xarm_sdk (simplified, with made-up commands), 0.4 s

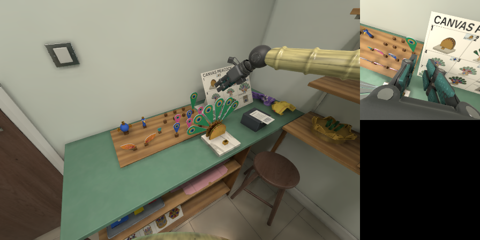R 861 -224 246, 44 46 -77, 57 -81 -15, 26. Base. Head 0 39. Camera 136 -1 596, 78 0 -63, 0 -100 0
arm.set_servo_cartesian([860.6, -224.4, 245.6, -168.7, -38.2, 28.4])
arm.set_gripper_position(197)
base.move(0.0, 0.0, 0.0)
head.move(-0.1, 38.9)

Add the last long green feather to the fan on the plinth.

arm.set_servo_cartesian([873.9, -197.7, 246.3, -169.6, -35.3, 11.2])
